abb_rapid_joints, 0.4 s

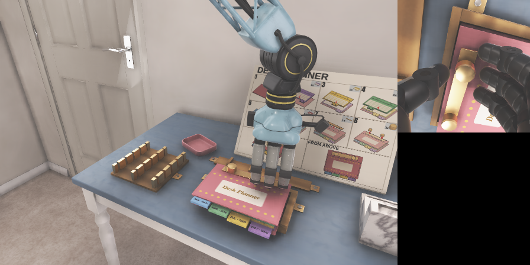R joints 14 61 -17 77 21 46 120, 787 -334 80, 0 0 -100, -93 -36 0, 36, tips 0 -29 176, 30 25 177, 0 30 178, -30 25 177. Torso joints 562. Base. Camera 293 -522 450, 68 57 -46, 63 -77 -2
MoveAbsJ [14.3,60.6,-17.4,77.0,21.4,45.7,120.3], vmax, fine, tool0;
g_MoveTo 35.6;
Set_thumb [0.0,-29.2,175.5];
Set_index [30.3,24.6,177.1];
Set_middle [0.0,29.7,178.3];
Set_ring [-30.3,24.6,177.3];
Set_torso [562.4];
Set_base [0.0,0.0,0.0];

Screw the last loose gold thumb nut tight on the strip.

MoveAbsJ [20.3,59.4,-7.2,77.2,9.3,44.0,81.1], vmax, fine, tool0;
g_MoveTo 38.9;
Set_thumb [0.0,-32.8,176.0];
Set_index [30.3,28.9,177.9];
Set_middle [0.0,30.3,177.8];
Set_ring [-30.3,29.1,178.3];
Set_base [0.2,0.0,0.0];
